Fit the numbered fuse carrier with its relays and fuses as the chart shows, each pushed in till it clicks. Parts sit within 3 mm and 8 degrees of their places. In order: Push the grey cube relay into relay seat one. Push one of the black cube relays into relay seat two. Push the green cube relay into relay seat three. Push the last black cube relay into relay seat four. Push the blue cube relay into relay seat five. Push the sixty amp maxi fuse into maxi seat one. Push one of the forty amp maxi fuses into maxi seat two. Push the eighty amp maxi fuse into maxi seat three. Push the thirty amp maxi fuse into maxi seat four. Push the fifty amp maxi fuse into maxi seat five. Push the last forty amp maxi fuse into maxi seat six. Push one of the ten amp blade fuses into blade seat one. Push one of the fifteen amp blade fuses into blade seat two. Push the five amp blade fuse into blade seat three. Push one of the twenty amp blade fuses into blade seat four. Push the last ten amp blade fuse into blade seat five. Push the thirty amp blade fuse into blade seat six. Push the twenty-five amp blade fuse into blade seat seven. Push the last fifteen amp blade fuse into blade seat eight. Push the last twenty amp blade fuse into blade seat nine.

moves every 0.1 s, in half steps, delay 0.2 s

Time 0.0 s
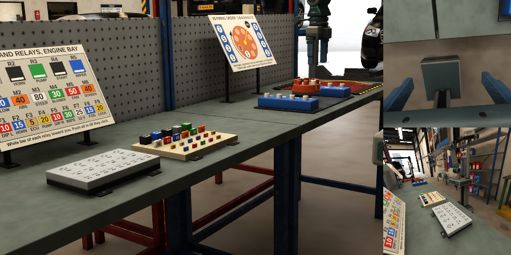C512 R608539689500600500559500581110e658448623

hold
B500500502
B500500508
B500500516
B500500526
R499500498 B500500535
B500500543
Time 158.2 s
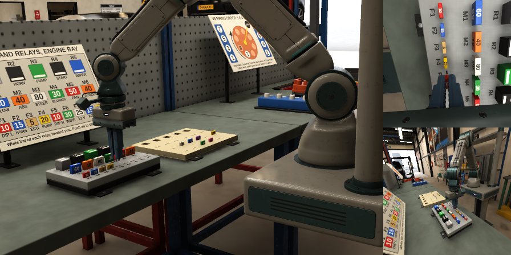C512 R446582542500600500420501560004e516469538

hold
hold
hold
R500502500
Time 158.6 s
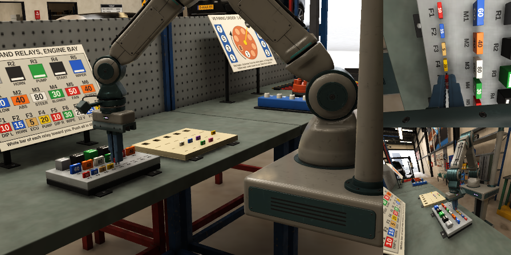C512 R446583542500600500420500560004e515470537

R501504502
R501508502
R500512500
R502514499
R500516500
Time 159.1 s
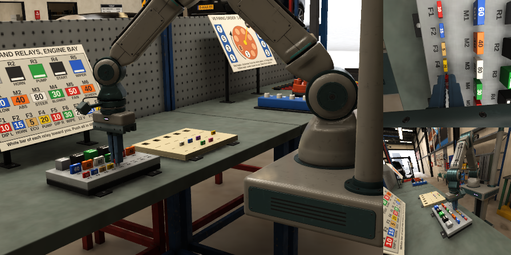C512 R446584542500600499420501560004e515470537

R500518500
R500522500
R500522500
R500516500
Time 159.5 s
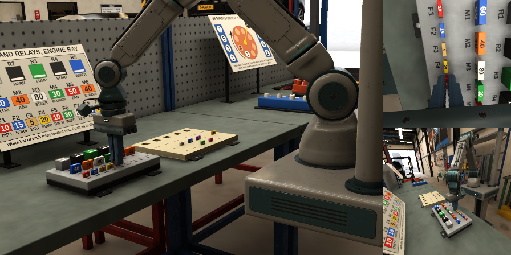C512 R446585542500600500420500560004e514471537

R500506500
R500498500
hold
hold
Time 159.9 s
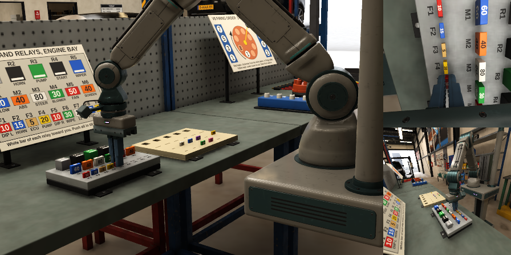C512 R446586542500600499420500560004e514471538

R500498500500500500516
hold
hold
hold
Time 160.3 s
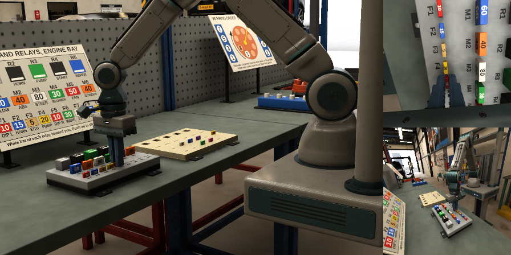C512 R446586542500600500420500560019e514471538

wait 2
R500486500
R502472503
R514462515
R528464531
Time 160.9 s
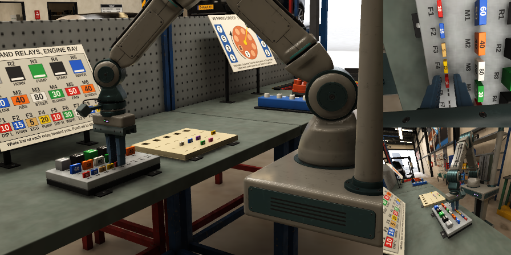C512 R446584542500600500420500560020e514471537

R548470557
R564478575
R574488585
R574492585
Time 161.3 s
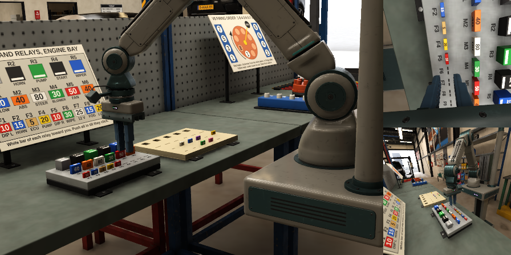C512 R453578550500600500420500560020e521466539

R574496585
R575498586
R575500586
R574500585
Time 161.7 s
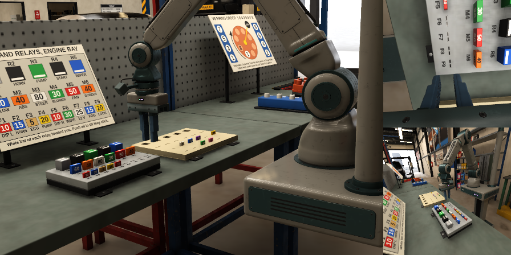C512 R468576567500600500420500560020e530461546

R574500585
R574500585
R574502585
R573506583
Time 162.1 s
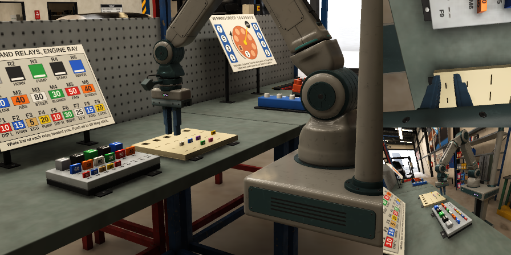C512 R482576585500600500420500560020e538459552

R566512578
R558520567
R543530550
R528536534
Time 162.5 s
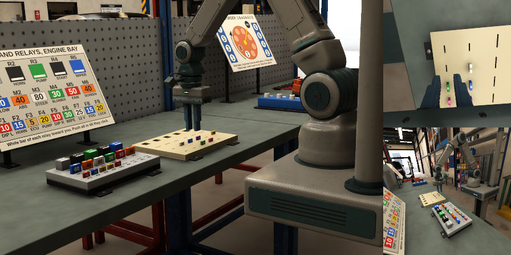C512 R496578601500600500420500560020e544458559

R516534518
R508528507
R504516502
hold
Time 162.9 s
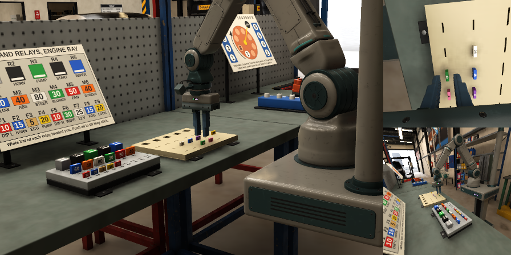C512 R501584607500600500420500560020e544461565

hold
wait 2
R498512501
R498522501
R498524501
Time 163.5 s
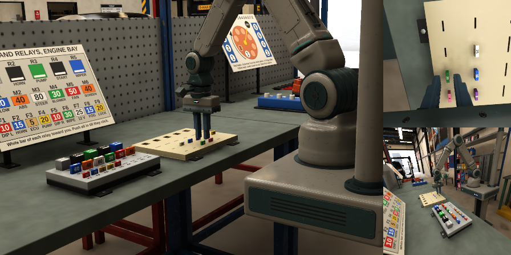C512 R501586607500600500420500560020e543462566

R500518500e487508502
R500510500
R499506498
hold
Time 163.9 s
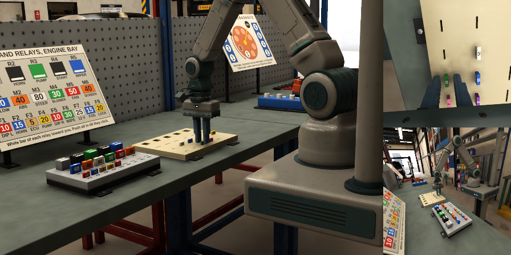C512 R501590608500600500420500560020e541464568

hold
R500500500500500500487
hold
hold
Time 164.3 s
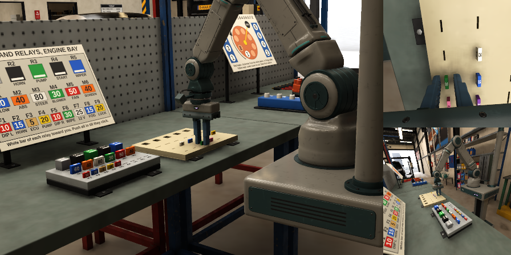C512 R501591608500600500420500560020e540464567

R500498500500500500497
hold
hold
hold
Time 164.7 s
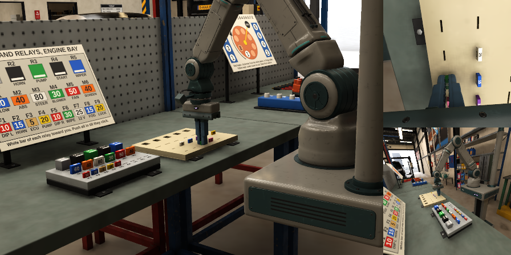C512 R501591607500600500420500560004e540464567

hold
R500476500
R499452498
R495434494
R488434484
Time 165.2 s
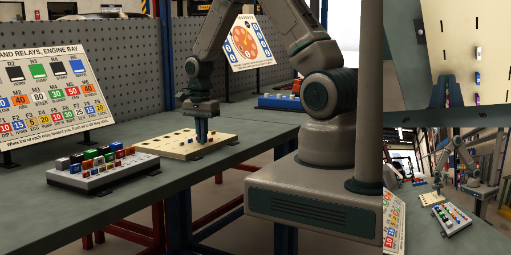C512 R501588608500600500420500560004e541464567

R468446464
R451460445
R436478428500500500500
R430488420
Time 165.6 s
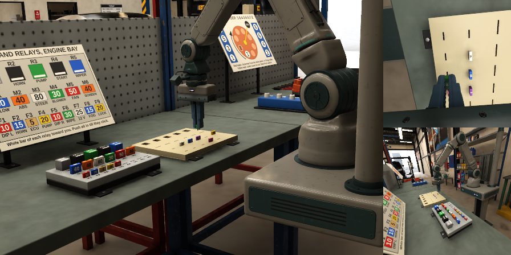C512 R497576603500600500420500560004e545458560

R427496417
R427498417
R427500417
R427500417
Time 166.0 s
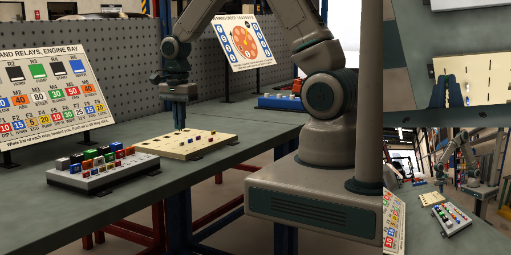C512 R485573589500600500420500560004e541457553

R427500417
R427502417
R427502417
R427506417
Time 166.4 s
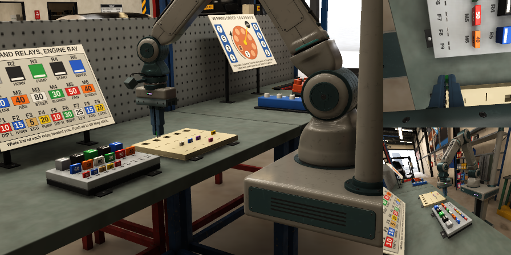C512 R469573570500600500420500560004e534459548

R433512425
R443520435
R459530453
R473536468
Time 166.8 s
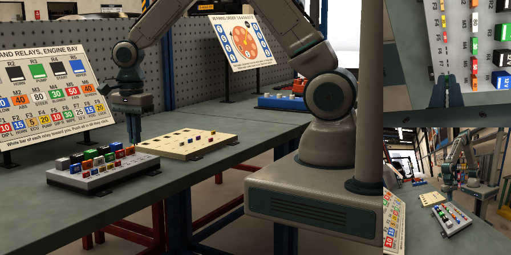C512 R455575553500600500420500560004e526463543

R485534484
R492526493
R499516498
hold
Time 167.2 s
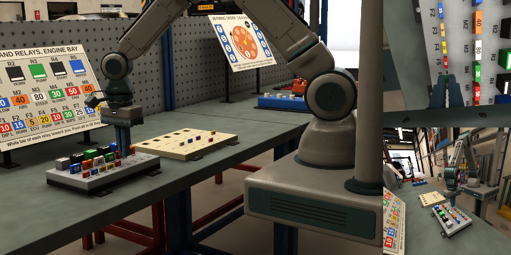C512 R450582547500600500420500560004e519468541

hold
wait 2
R501504502
R501510502
R500514500
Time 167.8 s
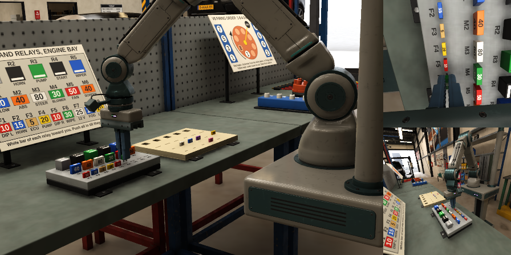C512 R450583547500600500420500560004e518468541

R498514501
R500514500
R500516500
R500520500
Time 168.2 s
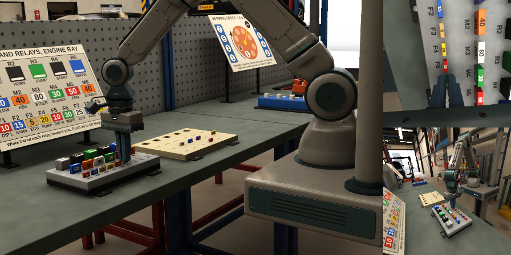C512 R450585547500600500420500560004e517469541

R500518500
hold
R500504500
R500498500e500498490
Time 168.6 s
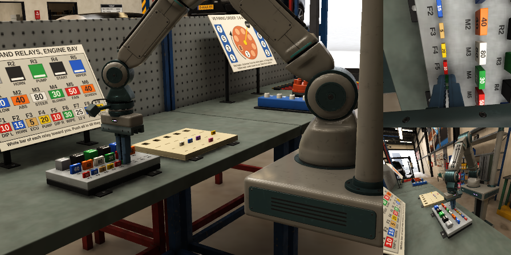C512 R450586547500600500420500560004e516470541

R500496500e500496490
Re501498494
hold
hold
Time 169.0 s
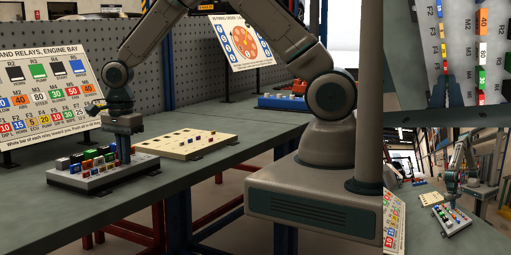C512 R450586547500600500420500560004e516470540

hold
R500496500500500500516
hold
hold
hold
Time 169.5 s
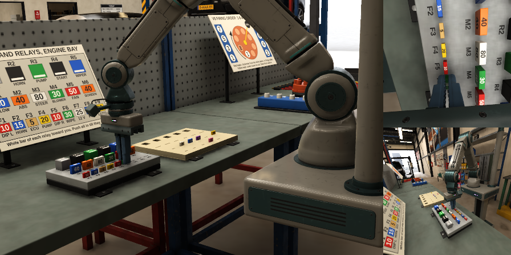C512 R450586547500600500420500560016e516470540

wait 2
R500488500
R501474504
R509462516
R521462534
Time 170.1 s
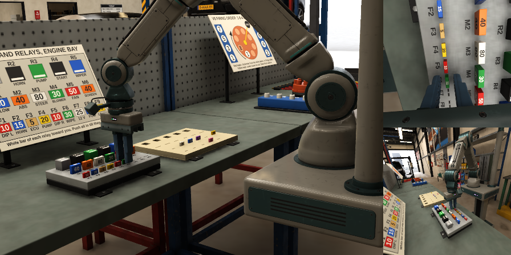C512 R450584547500600500420500560020e517469540

R536470558
R546480578
R553488587
R555492589
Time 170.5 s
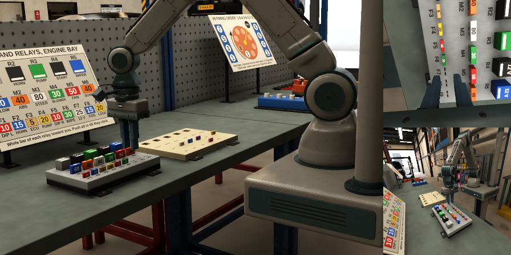C512 R455578556500600500420500560020e522465542

R555496589
R555500589
R555500589
R555500589
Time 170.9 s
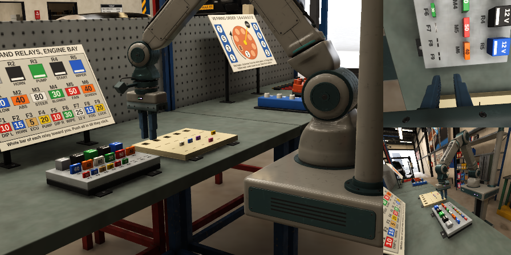C512 R465576574500600500420500560020e529463549

R553502590
R553506590
R549512581
R542520569
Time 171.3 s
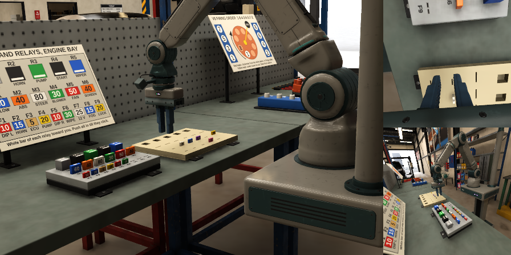C512 R476577592500600500420500560020e534462556

R533530550
R522536536
R512534519
R506528508
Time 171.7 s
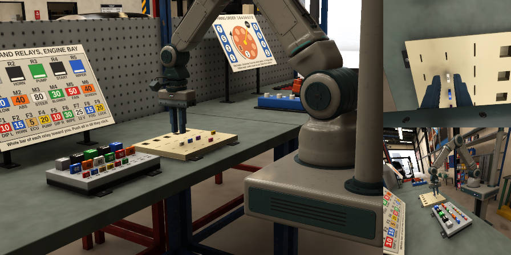C512 R484581605500600500420500560020e537464564

R501516502
hold
hold
R500500500
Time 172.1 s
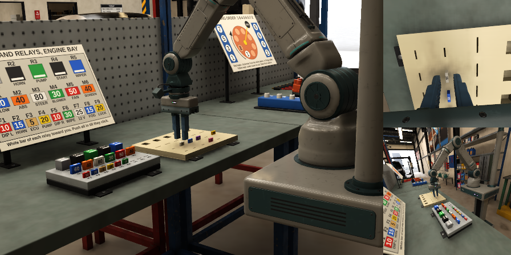C512 R485586607500600500420500560020e535467567

hold
R500506500
R500516500
R501522502
R501520502
R500514500
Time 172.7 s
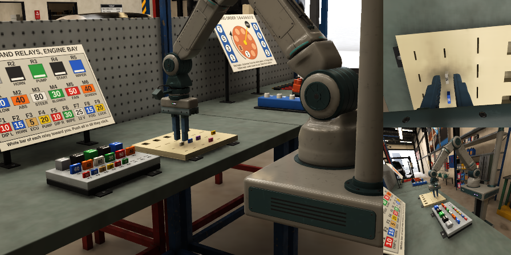C512 R485587606500600500420500560020e535468567

hold
R500504500
hold
R500500500500500500487
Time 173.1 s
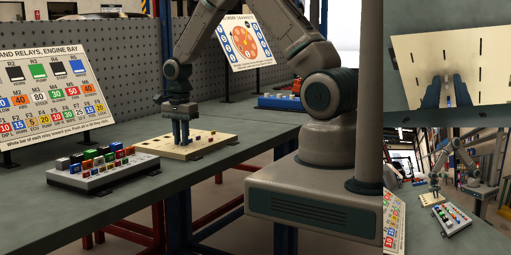C512 R485590607500600500420500560020e533469569

hold
hold
R500500500500500500497
hold
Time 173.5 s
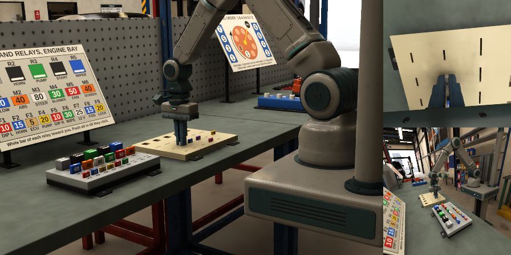C512 R485591607500600500420500560005e533469569

hold
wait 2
R500476500
R500452500
R497432492
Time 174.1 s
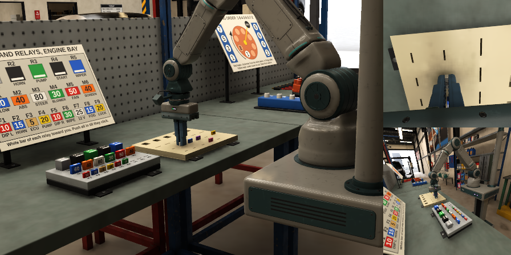C512 R485591607500600500420500560004e533469569

R489432478
R471444454
R457462430
R447480410
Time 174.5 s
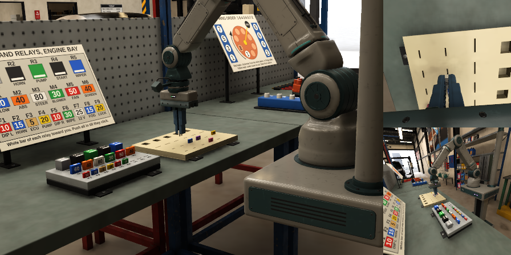C512 R484579605500600500420500560004e538464564

R443490401e475490451
R439496396
R438498394
R439502396
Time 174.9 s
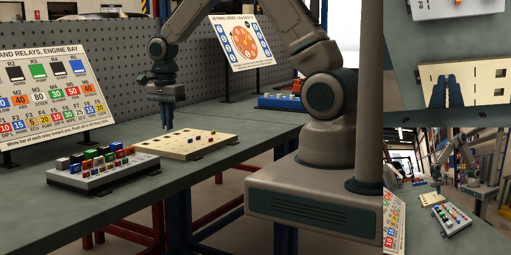C512 R475574588500600500420500560004e535461555

R441506399
R445512407
R451520419
R464528439
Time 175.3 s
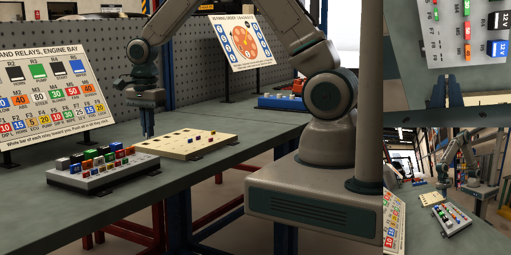C512 R463574567501600500420500560004e529462547

R476536458
R486534478
R493528490
R499516498
